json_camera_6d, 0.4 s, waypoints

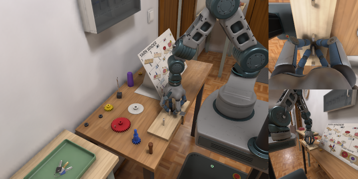R 202 97 1026, 7 80 60, -23 -57 79, 33, tips 0 -27 157, 27 0 157, 0 25 157, -26 0 157. Base. Camera 1500, -7 -80 -60
{"arm": {"position": [0.202, 0.097, 1.026], "rotation": [-0.970, 0.195, -0.146, -0.233, -0.567, 0.790], "gripper": 0.033, "thumb": [0.000, -0.027, 0.157], "index": [0.027, 0.000, 0.157], "middle": [0.000, 0.025, 0.157], "ring": [-0.026, 0.000, 0.157]}, "base": [0.000, 0.000, 0.000]}

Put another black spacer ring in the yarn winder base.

{"arm": {"position": [0.199, 0.077, 1.010], "rotation": [-0.970, 0.195, -0.146, -0.233, -0.567, 0.790], "gripper": 0.026, "thumb": [0.000, -0.023, 0.155], "index": [0.020, 0.000, 0.155], "middle": [0.000, 0.019, 0.154], "ring": [-0.019, 0.000, 0.154]}, "base": [0.000, 0.000, 0.001]}
